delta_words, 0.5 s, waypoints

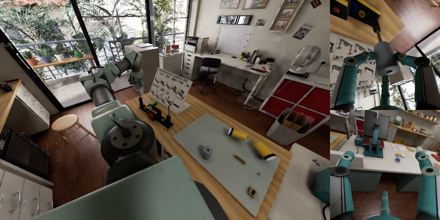R 446 388 -482, 83 29 47, 41 25 -88, 142, tips 0 -82 147, 71 41 147, -71 41 147. L -211 404 785, -14 87 46, -96 0 -29, 46, tips 0 32 146, 26 -14 146, -27 -14 146. Base. Head 66 41. Camera 667, 0 66 75, 100 0 0

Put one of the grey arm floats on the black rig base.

R right 0 tipaway 0 L down 8 near 1 tipaway 0 close 14t500492497i494506497m506506497 B500500500
